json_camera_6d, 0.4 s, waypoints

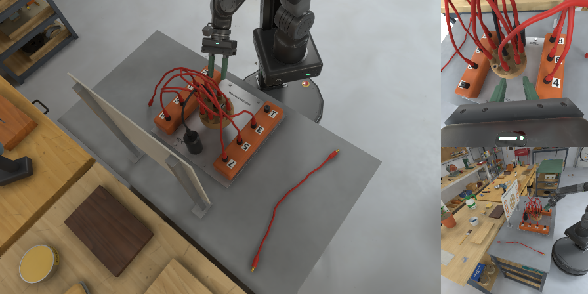R -12 -252 1037, -8 92 38, -92 -22 34, 36. Base. Camera 981, -10 -42 -90
{"arm": {"position": [-0.012, -0.252, 1.037], "rotation": [-0.393, 0.321, -0.862, -0.916, -0.221, 0.336], "gripper": 0.036}, "base": [0.000, 0.000, 0.000]}

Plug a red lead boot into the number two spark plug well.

{"arm": {"position": [-0.070, -0.295, 1.082], "rotation": [-0.780, 0.317, -0.539, -0.625, -0.368, 0.688], "gripper": 0.036}, "base": [0.000, 0.000, 0.000]}
